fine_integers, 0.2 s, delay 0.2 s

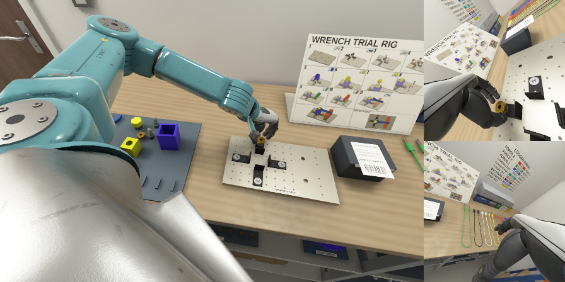R 537 -279 344, 0 1 -100, 100 0 0, 96, tips 15 -12 123, 21 106 124, 4 106 125. L 493 271 52, 4 0 -100, -98 17 -4, 32, tips 16 -23 125, 24 -70 125, 7 -70 125. Base. Head 50 50. Camera 104 59 520, 42 49 -76, 76 -65 0
53711,-27893,34445,-22236,-22180,-120,9600,1504,-1203,12307,2119,10565,12424,408,10634,12532,49265,27064,5214,-20032,23785,-483,3244,1555,-2277,12453,2383,-7036,12513,662,-7005,12550,0,0,0,8682,8667

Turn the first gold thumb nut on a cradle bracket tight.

53732,-27916,34447,-22237,-22178,-126,9600,1500,-1198,12309,2123,10560,12426,403,10630,12534,49423,26975,5215,-27759,13854,-291,3229,1543,-2335,12397,2382,-7043,12511,644,-6971,12533,1,-18,0,8661,8662
